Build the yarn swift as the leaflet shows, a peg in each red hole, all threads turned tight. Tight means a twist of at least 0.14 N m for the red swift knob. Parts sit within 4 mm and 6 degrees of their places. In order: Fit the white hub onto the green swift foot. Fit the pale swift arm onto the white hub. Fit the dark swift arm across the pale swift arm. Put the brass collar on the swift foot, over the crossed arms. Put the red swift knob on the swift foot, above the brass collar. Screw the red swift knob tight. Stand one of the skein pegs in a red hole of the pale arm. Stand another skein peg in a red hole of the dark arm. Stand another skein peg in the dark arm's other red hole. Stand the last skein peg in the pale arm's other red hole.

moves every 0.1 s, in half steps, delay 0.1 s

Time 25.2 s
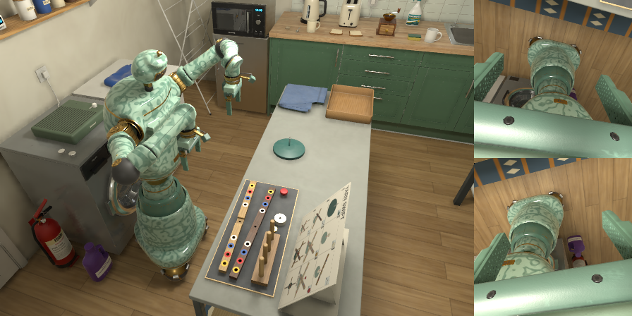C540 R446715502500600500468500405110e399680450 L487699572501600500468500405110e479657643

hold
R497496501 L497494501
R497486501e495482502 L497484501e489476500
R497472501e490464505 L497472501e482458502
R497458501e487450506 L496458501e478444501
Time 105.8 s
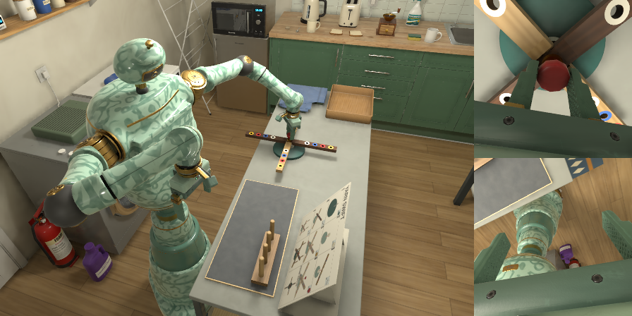C540 R462672405500600500448500415110e404631372 L560757590500600499473501596034e504665605

L506508502501544503500
hold
hold
hold
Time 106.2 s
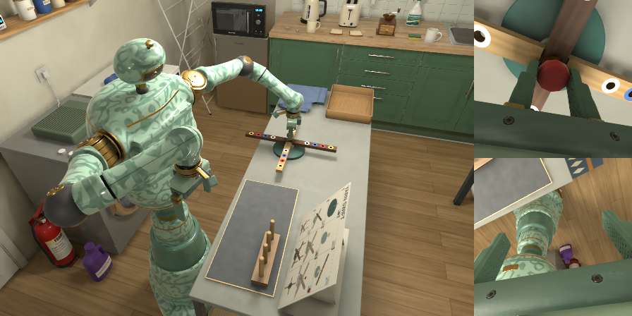C540 R462672405500600500448500415110e404631372 L560757590500600500517500598034e505665605

L507508505502500501513
hold
hold
hold
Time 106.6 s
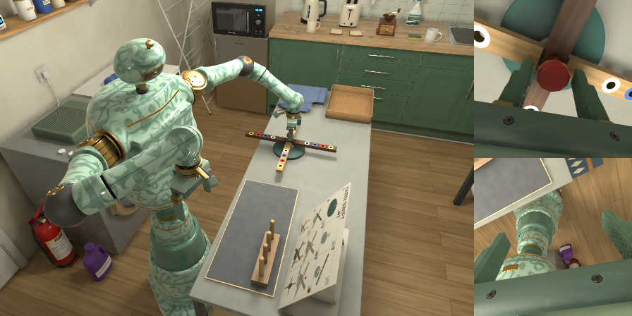C540 R462672405500600500448500415110e404631372 L560758590500600500518500598047e505665605

L506506502499484502500
L506506502500458500500
L505506504500430500500
L505506504503404499500
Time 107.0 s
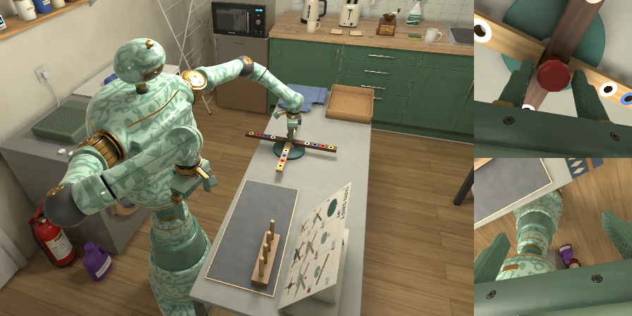C540 R462672405500600500448500415110e404631372 L560758590500600500504500600047e505665605

L505506504503390499500
L506506502503386499500
L505506504501384498500
L505506504501384498500
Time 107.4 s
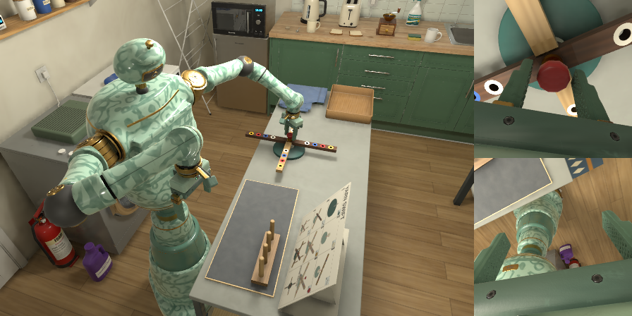C540 R462672405500600500448500415110e404631372 L560758590500600501436499577047e505665605

L505506504503384499500
L504506501502386501500
L506506500501384498500
L506506502501384498500
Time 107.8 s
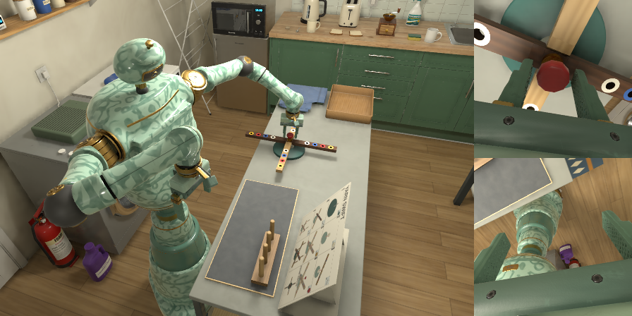C540 R462672405500600500448500415110e404631372 L560758590500600501400499506047e504665605

L506506502503386499500
L505506504502384501500
L506506502501384498500e491480514
L506506502501384498500
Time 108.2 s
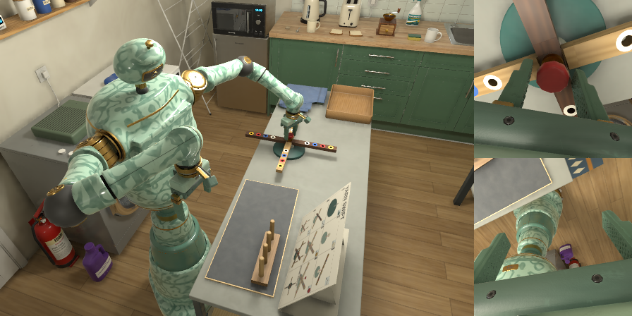C540 R462672405500600500448500415110e404631372 L560758590500600501428500430047e504665605

L506506500501386498500
L506508502502386501500
L506506502502386501500
L505506504503384499500
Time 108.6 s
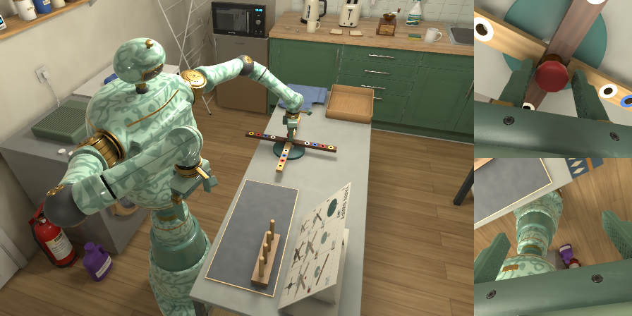C540 R462672405500600500448500415110e404631372 L560758589500600501502501400047e505664605

L507506505501384498500
L508506503501386498500
L508506503501386498500
L505506504503384499500
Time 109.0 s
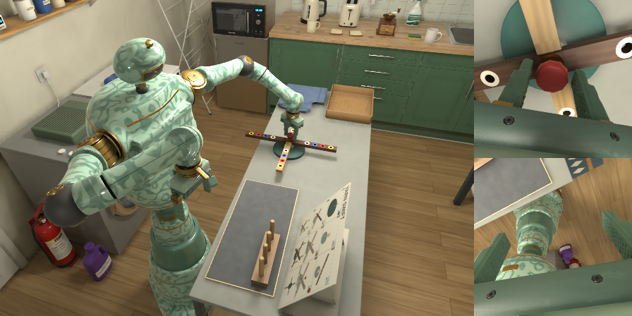C540 R462672405500600500448500415110e404631372 L560758589500600500575501434047e505665604

L505506504503394499500
L505508504502412501500
L507508505500440500500
L508506503500472500500
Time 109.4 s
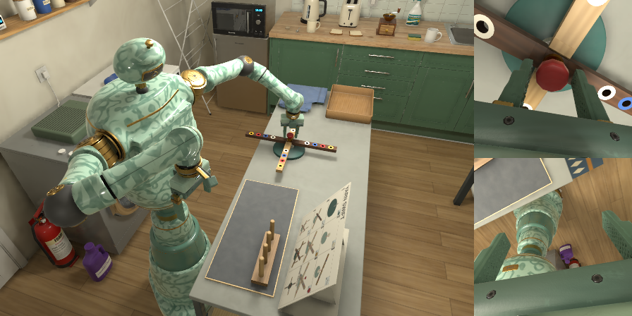C540 R462672405500600500448500415110e404631372 L560758590499600501600501502047e505665604

hold
hold
L505506504
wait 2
L505506504
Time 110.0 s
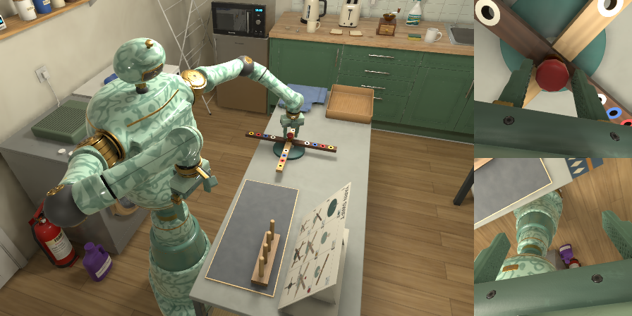C540 R462672405500600500448500415110e404631372 L560758590499600501599500514047e505665604

hold
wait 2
L506506502500500500460
L506506502500500500460
L508506503500500500465
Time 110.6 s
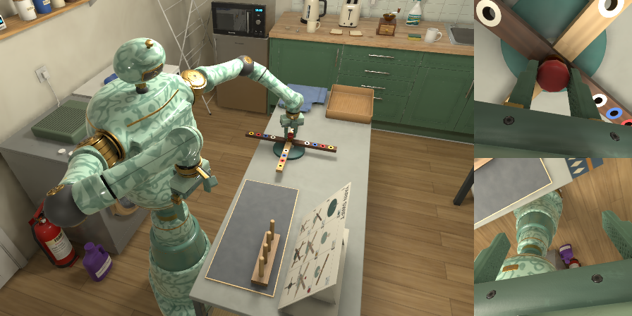C540 R462672405500600500448500415110e404631372 L560758590499600501599500514035e505665605

hold
L508506503500514500500
L508506503499540502500
L508506503499572502500
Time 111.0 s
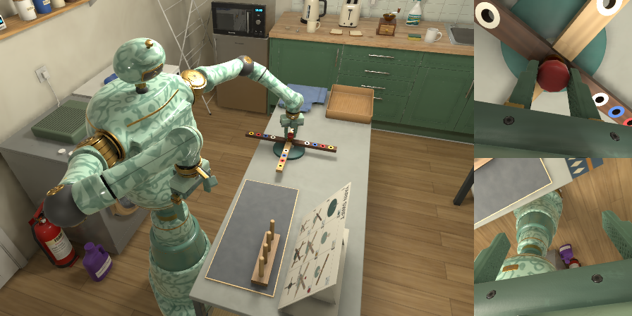C540 R462672405500600500448500415110e404631372 L560758590500600501600500508034e505665605

L508506503497596501500
L508506503497610503500
L508506503499616504500
L506506502499618504500
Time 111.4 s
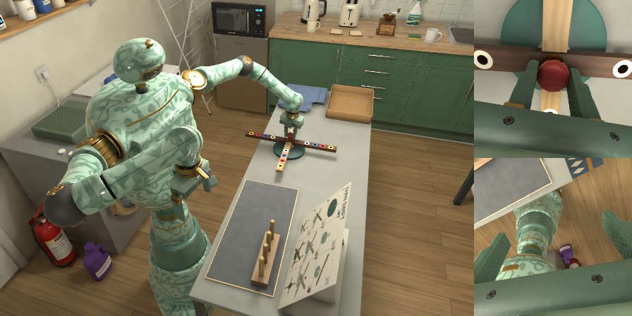C540 R462672405500600500448500415110e404631372 L560758590500600500582500443034e504665605

L506506502499616504500
L506506502501616504500
L506506502501614504500
L506506502499616504500
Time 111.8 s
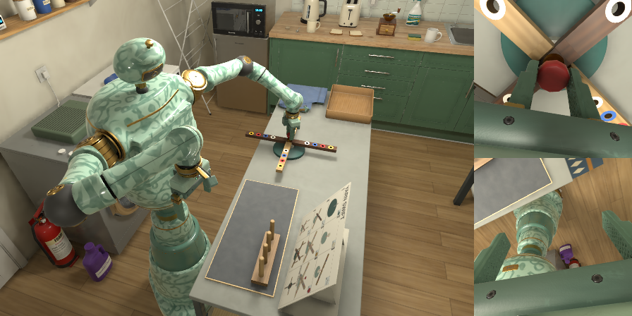C540 R462672405500600500448500415110e404631372 L560758590500600500514500401034e504665605

L506506502499618504500
L506506502499616504500
L506506502499614504500
L506506502497614503500
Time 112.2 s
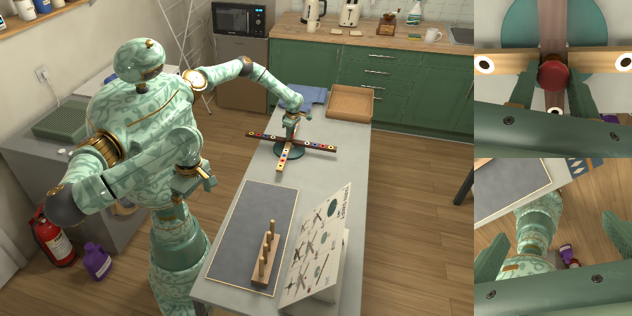C540 R462672405500600500448500415110e404631372 L560758590500600501444501417034e504666605

L506506502497614503500
L506506502496616505500
L506506502498616506500
L506506502498616506500
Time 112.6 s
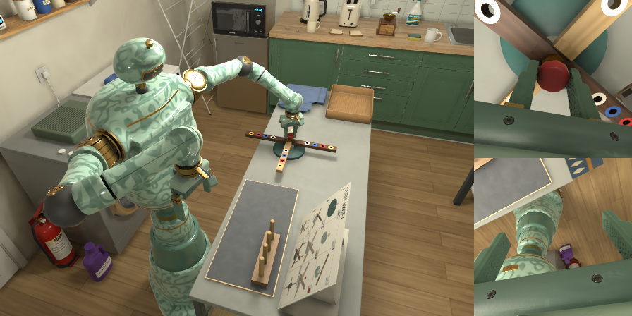C540 R462672405500600500448500415110e404631372 L560758590501600501400501495034e504666606

L505506504500616506500
L505506504500616506500
L505506504500616506500e492484510
L505506504500616506500
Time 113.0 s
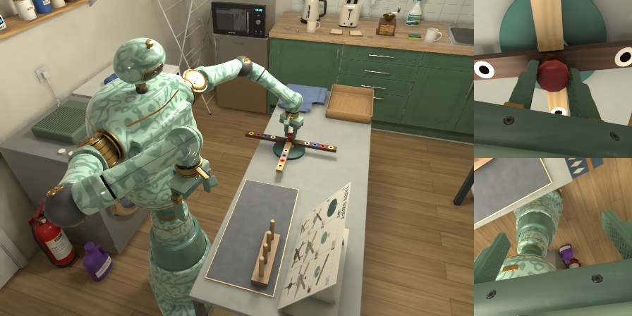C540 R462672405500600500448500415110e404631372 L560758590501600500429501570034e503666606

L505506504502614505500
L505506504502604505500
L507506505503588503500
L507506505501562503500
